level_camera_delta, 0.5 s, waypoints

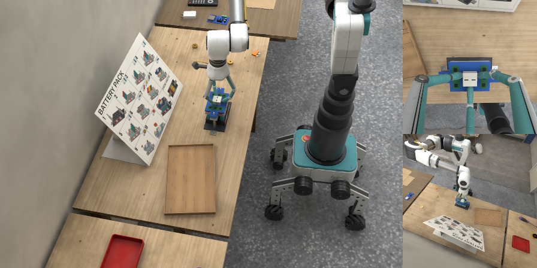R -11 1279 1153, -2 100 3, 68 -1 73, 33, tips 0 -25 198, 22 13 198, -16 10 198. Base. Camera 2176, -5 79 61, 100 6 0

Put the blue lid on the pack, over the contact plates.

R500500500500500500519t500490502i506503501m488506501 B500500500
